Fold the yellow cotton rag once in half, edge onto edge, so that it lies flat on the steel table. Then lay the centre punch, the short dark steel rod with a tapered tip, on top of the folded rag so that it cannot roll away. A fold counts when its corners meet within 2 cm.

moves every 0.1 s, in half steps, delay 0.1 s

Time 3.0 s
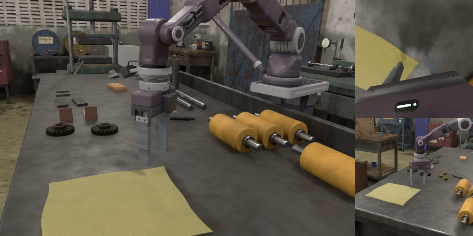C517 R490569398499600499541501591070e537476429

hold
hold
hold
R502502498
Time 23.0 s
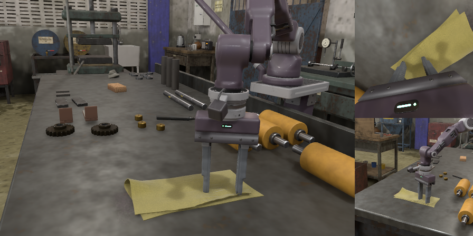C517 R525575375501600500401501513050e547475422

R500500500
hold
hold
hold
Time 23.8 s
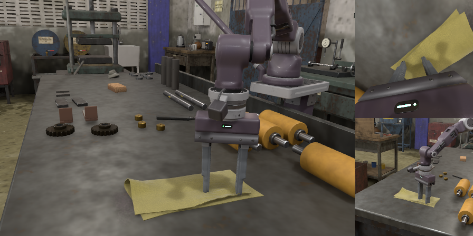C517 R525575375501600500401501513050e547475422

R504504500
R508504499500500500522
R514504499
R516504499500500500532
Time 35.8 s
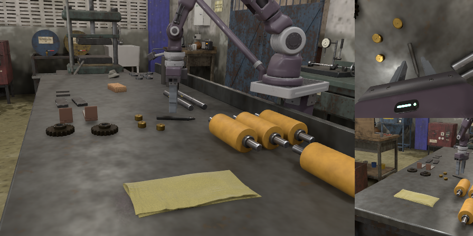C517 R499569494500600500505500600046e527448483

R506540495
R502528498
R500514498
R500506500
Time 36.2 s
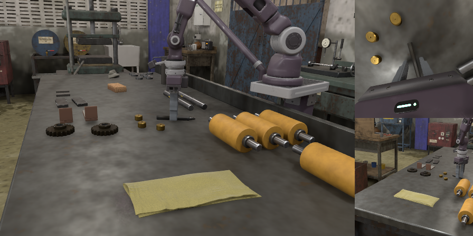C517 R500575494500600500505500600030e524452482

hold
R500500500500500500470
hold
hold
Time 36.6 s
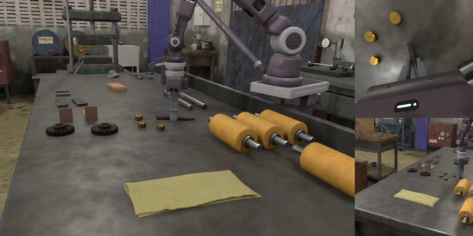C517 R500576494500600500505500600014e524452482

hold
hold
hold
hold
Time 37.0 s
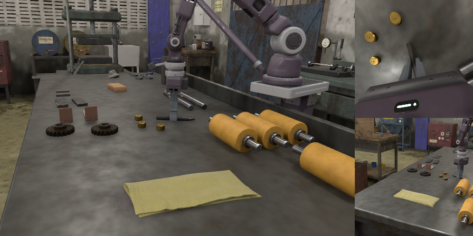C517 R500576494500600500505500600014e524453482

hold
hold
hold
R500490500
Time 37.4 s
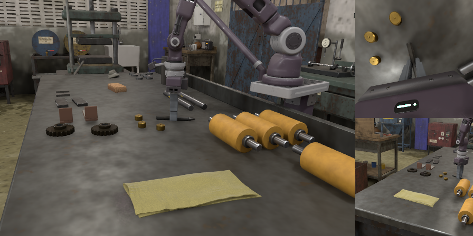C517 R500576494500600500505500600014e524452482

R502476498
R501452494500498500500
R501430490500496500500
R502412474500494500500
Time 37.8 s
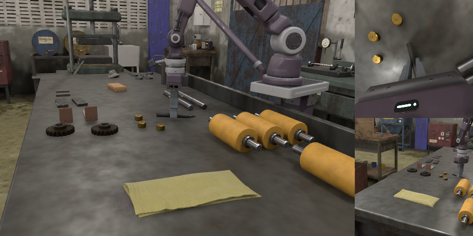C517 R500570493500600500504500600014e529447482

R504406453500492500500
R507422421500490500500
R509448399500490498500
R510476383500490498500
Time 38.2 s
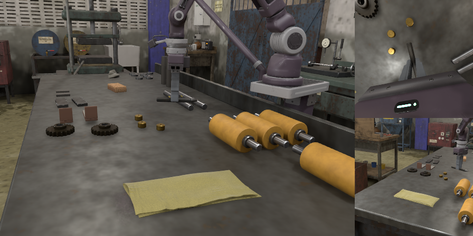C517 R501554483499600500499500600000e540438475

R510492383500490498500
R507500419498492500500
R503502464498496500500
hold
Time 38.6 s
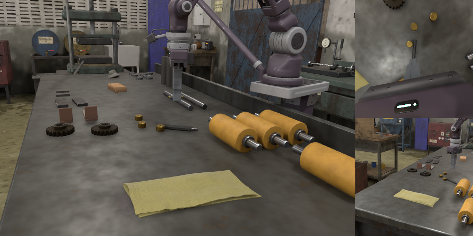C517 R502552465500600501493499600000e543438467

hold
R500508502500504500540
R498518502500510500540
R498536504500520500540
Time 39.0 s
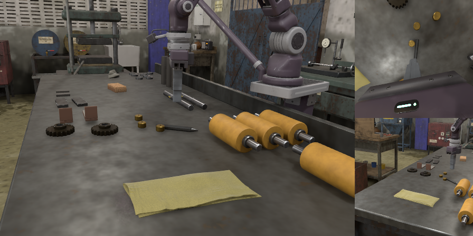C517 R502553465500600500495500600000e542439467

R497550506500528500540
R497560508500534500540
R497560508500534500527
R497546508500528500500
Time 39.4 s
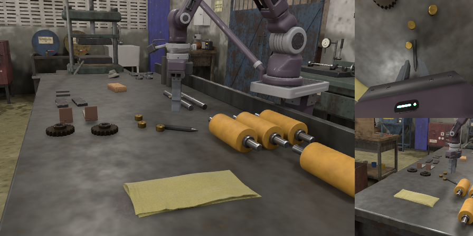C517 R502562466500600500513500599042e536445463

R499532506500518500500
R498516502500510500500
R500506500
hold
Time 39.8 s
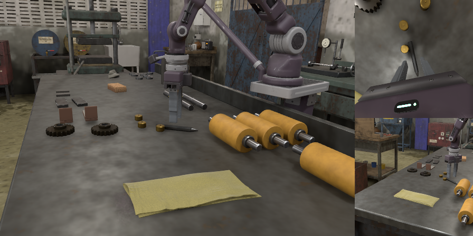C517 R501568467500600500524500597042e533448462

hold
R500506500
R500514500
R498528502500498500500
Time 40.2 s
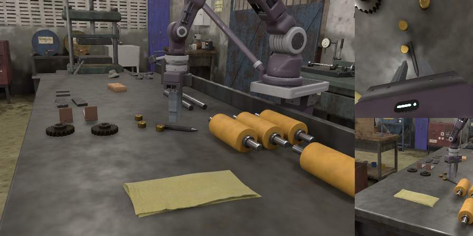C517 R501568467500600500524500597042e533449462

R498536502498498500488
R498532502
R500524502
R500512500
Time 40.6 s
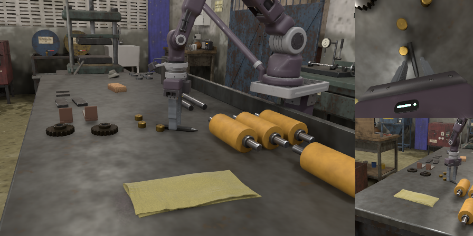C517 R501574467500600499523501597038e529453462

hold
hold
R500500500500500502470
hold
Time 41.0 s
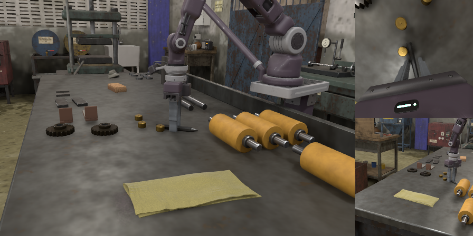C517 R501575467500600499523501597019e528453462

R500500500
hold
hold
hold
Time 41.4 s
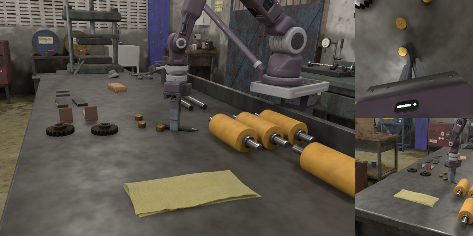C517 R501575467500600499523501597014e529453462

hold
hold
hold
hold
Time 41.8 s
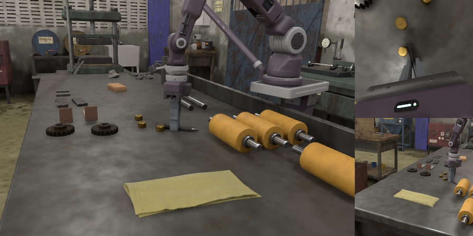C517 R501575467500600499523501597014e529453462

R500490500
R500476500
R500452502
R502432500502498498500
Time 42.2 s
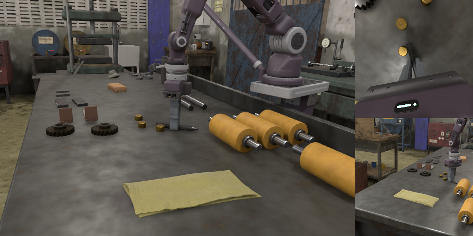C517 R501573467499600499523501597014e531450463

R503410488500494498500
R503402468500490500500
R506420433500486500500
R509450403502482500500
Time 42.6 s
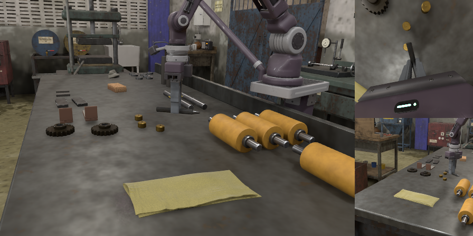C517 R501556464499600500519501598014e542441463

R512478382500480498500
R511492377500478500500
R511500377498478500500
R513502374498478500500
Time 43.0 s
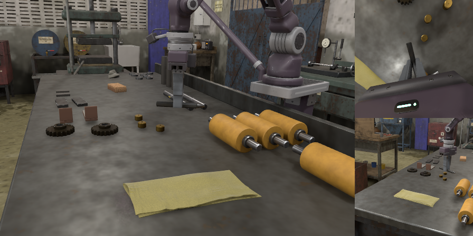C517 R503552443500600501506499600014e547442452

R513500372498478500500
R511500375498478500500
R511500377498478500500
R511502377498478500500
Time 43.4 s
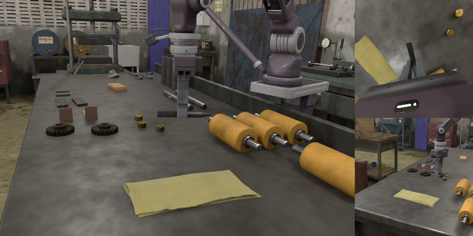C517 R506552419500600501492499600014e549448442

R511502377498478500500
R511502375498478500500
R511512381498478500500
R510526389498480500500
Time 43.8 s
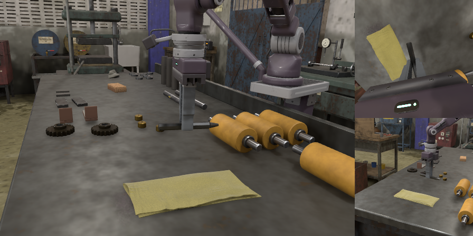C517 R508552396500600501478499598014e549459431

R508548409498484500500
R505564427498488500500
R503572449
R501572466498496500500
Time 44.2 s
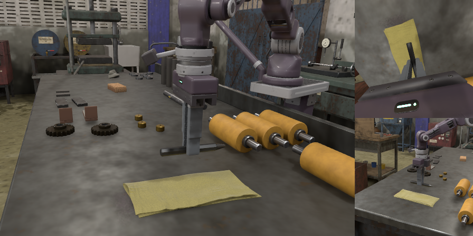C517 R510562380500600501468499595014e548474422

R498558482
R499540490
R500518496
hold
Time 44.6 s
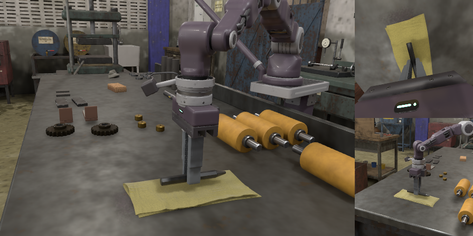C517 R510572376500600500467500595014e547481420

R500500500
hold
hold
R500500500
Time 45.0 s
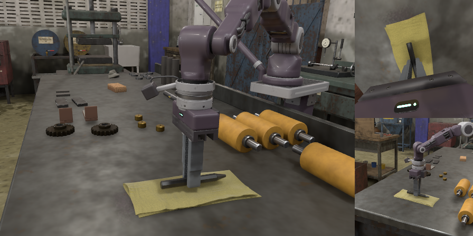C517 R510572376500600500467500595014e547481420

R500504500
R500506500
R500508500
R498508500
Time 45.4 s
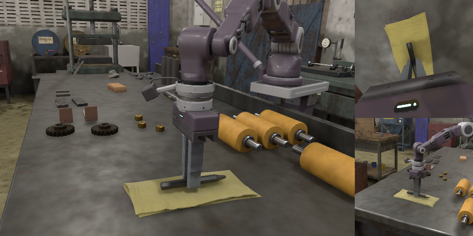C517 R510573376500600500467500595014e547481420

R500510500
R500508500
R500508500
R500508500
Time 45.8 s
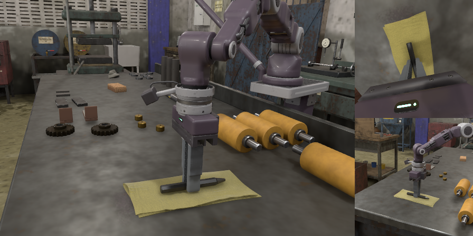C517 R510575376500600500467500595014e547482419

R500510500
R500498500
hold
hold
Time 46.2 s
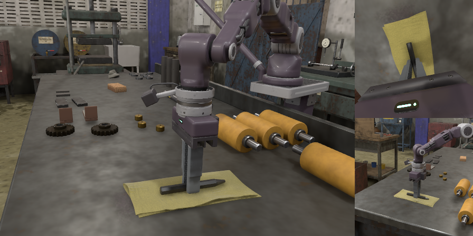C517 R510575376500600500467500595014e547483419

hold
R500500500
hold
R500500500500500500518
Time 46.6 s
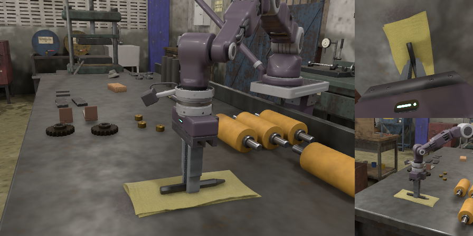C517 R509575376500600500467500595014e547483419

hold
hold
hold
hold
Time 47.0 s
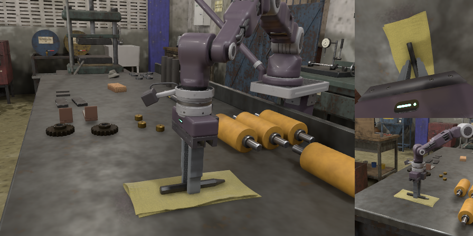C517 R509575376500600500467500595032e547483419

hold
hold
hold
R500498500
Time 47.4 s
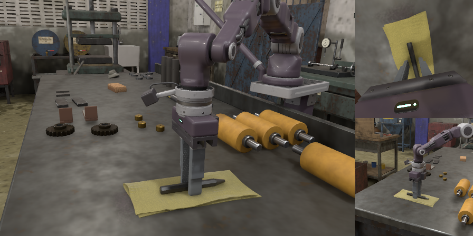C517 R509575376500600500467500595032e547483419

R500496500
hold
hold
hold
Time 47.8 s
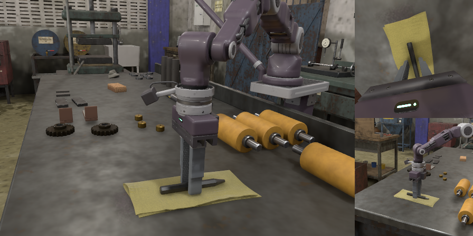C517 R509574376500600500467500595032e547482420

R500492500
R500480500
R502462500
R504446502500500500507
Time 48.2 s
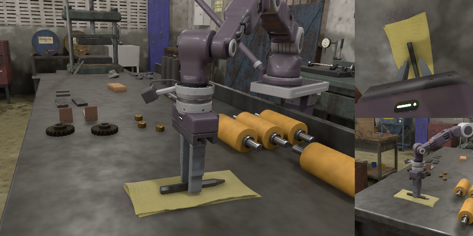C517 R510572376500600500467500595032e547480420

R510428503
R517416507500500500518
R527410510
R533410511502500500509
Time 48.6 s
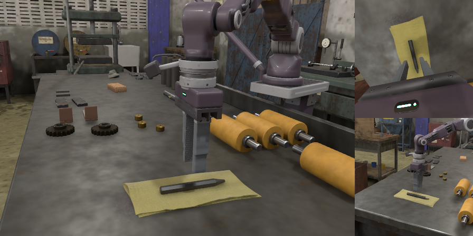C517 R512558377500600500467500595050e550470423

R535420513
R531436511
R523456508
R514472505
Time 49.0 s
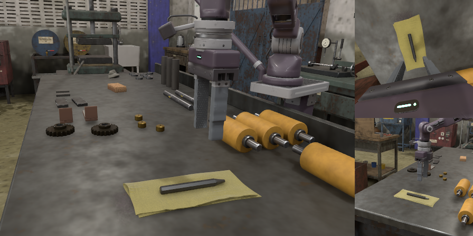C517 R518544379500600500467500595058e555460426

R506486501
R502494502500500500503
R500500500
hold
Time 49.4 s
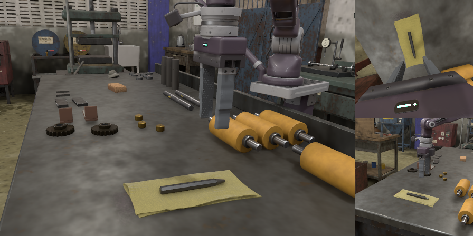C517 R519542380500600500468500595058e556459427

hold
hold
hold
hold
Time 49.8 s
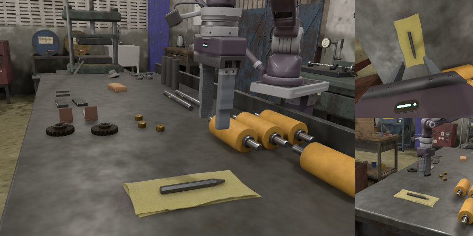C517 R519542379500600500467500595061e556459427

hold
hold
hold
hold
